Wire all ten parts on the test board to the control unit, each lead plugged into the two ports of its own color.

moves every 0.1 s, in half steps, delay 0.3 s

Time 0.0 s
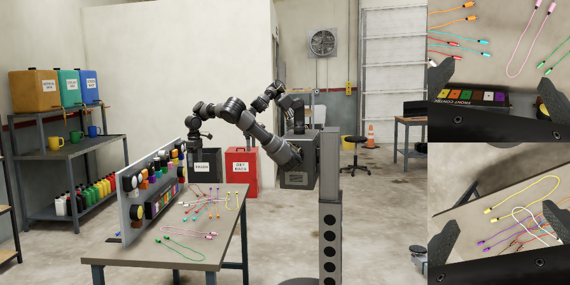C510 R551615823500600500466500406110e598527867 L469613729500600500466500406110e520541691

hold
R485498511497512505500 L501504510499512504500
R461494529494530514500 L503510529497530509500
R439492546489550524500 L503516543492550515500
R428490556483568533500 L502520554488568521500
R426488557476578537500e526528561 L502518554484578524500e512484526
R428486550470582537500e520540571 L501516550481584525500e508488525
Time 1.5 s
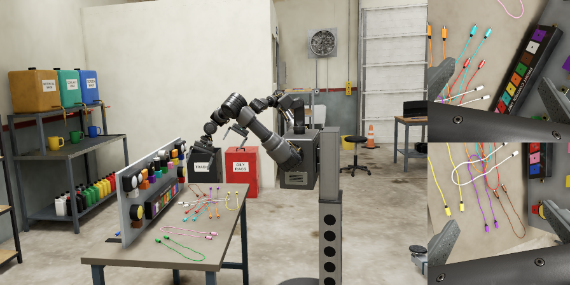C510 R519610846441580485419442508110e605545895 L470620751459591489409460506110e522537704

R439482546422550527500e516576552 L501512544446568515500
R438480549420544525500e513580546 L504512547442566516500
R435480552419538523500e507584542 L504514547442562514500
R435482552425530522500e500580534 L502514547445552511500
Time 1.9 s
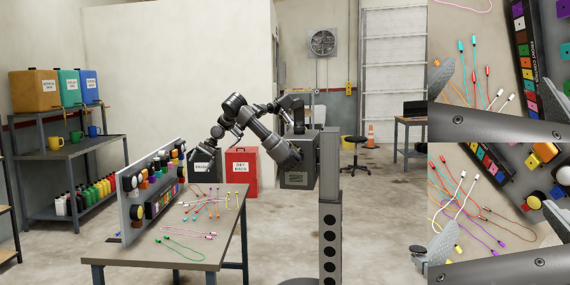C510 R507607854421558480445447565110e609558907 L470623759443581485431463562110e523537716

R440484548438522517500e495566525 L501512544454540508500
R451486538454514514500e492544513 L503512537466530506500
R468490525473508508500e492528507 L503508522480518504500
R486494509e497512503 L502504508
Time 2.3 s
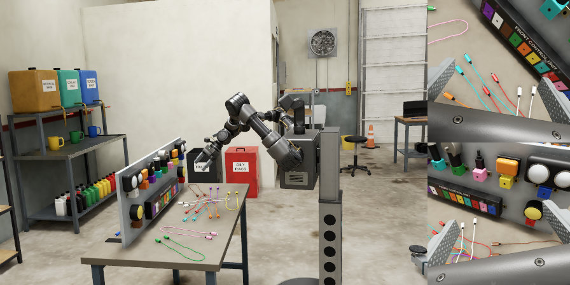C510 R494603864408533477471485595110e610574915 L471626769429569482466489593110e528538734

R497496499497500503500e501504502
hold
hold
hold
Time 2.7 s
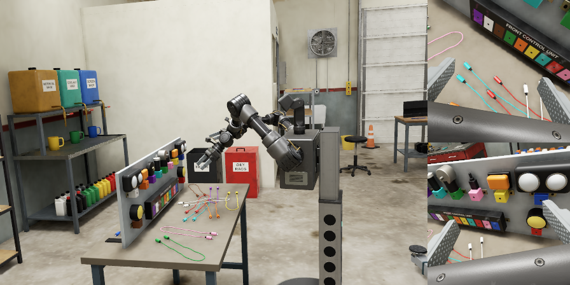C510 R489601869406525477476500597110e609580916 L471627773426564482476500597110e530540743

R500500500
R500494500 L500492500
R499482498e500482500 L500480500e502482499
R499466498e500466500 L502468499e501468502
